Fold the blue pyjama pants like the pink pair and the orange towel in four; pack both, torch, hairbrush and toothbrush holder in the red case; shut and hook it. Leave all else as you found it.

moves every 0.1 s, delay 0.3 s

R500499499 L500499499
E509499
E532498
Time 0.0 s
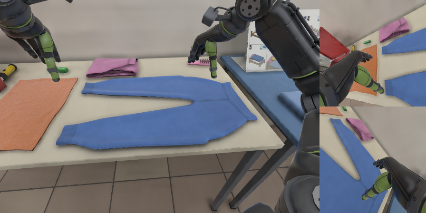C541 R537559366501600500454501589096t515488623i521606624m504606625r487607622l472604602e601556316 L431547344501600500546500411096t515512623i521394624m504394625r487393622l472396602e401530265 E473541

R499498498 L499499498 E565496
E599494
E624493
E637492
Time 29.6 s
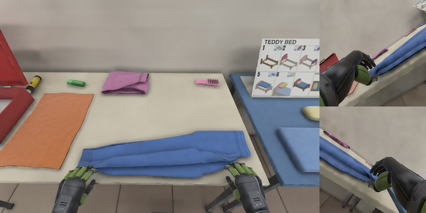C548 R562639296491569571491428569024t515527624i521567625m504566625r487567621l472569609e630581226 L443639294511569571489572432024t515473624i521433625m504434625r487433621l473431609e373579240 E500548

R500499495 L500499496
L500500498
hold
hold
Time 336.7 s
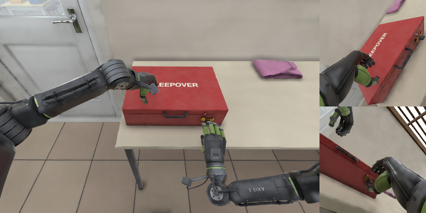C548 R546631334502542591501409542043t515518624i521576626m504576626r488577622l472579609e609593274 L493606361505599511452512413040t515481624i521426625m504425625r487425622l473423609e411573300 E500548

R509503501 L540504514499505501500
R511503501501500499500 L535509512499503501500
R512503502501500499500e503495500 L529513510499501501500
R510503502501500500500 L520513507499500501500
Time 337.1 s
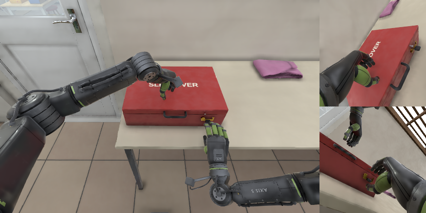C548 R549632334502540591501409540043t515518624i521576626m504576626r488577622l472579609e610593273 L509607367504600507446508416040t515481624i521426625m504425625r487425622l473423609e430572308 E500548

R507501502501500500500 L513510505
R503500500 L506505502
hold
hold
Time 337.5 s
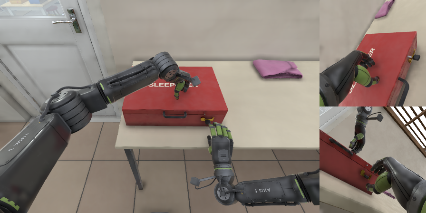C548 R554635335502538592501408538043t515518624i521576626m504576626r488577622l472579609e611592272 L525613373502600503442504418040t515481624i521426625m504425625r487425622l473423609e445572310 E500548

R499499499
L499499499499500500500
R498499499
L499498499
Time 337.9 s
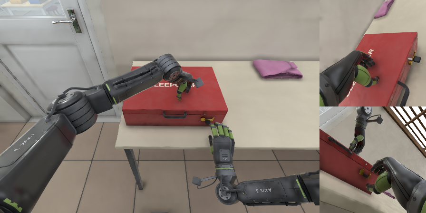C548 R555635336502538592501408538043t515518624i521576626m504576626r488577622l472579609e612591272 L527615374502600504442504418040t515481624i521426625m504425625r487425622l473423609e448572310 E500548

R498499499
hold
hold
hold
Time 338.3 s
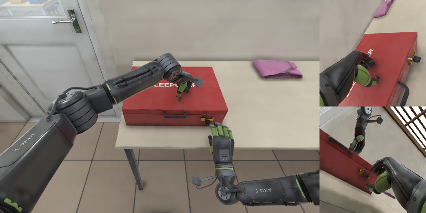C548 R555635336502538592501408538043t515518624i521576626m504576626r488577622l472579609e612592272 L527615373502600503442503418040t515481624i521426625m504425625r487425622l473423609e448572310 E500548

L499501499
L499506499
L499510499
L499510499
L499509499
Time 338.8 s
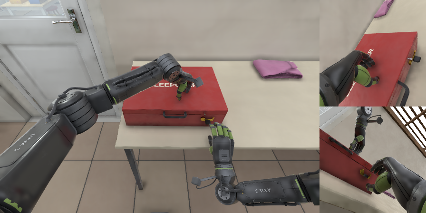C548 R555635336502538592501408538043t515518624i521576626m504576626r488577622l472579609e612592272 L527615374502600503442503418040t515481624i521426625m504425625r487425622l473423609e448572310 E500548

L499511499
hold
hold
L498511499
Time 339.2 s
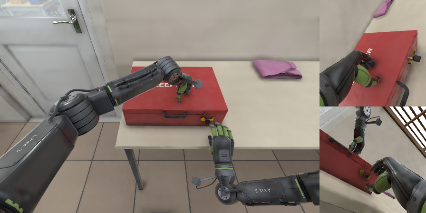C548 R555635336502538592501408538043t515518624i521576626m504576626r488577622l472579609e612592273 L527617374502600503442503418040t514481624i521426625m504425625r487425622l473423609e449573310 E500548

Lt502499500
Lt502498500
L498511499t502498501
L498511499
Lt503498501
L498512499
hold
Lt503497500
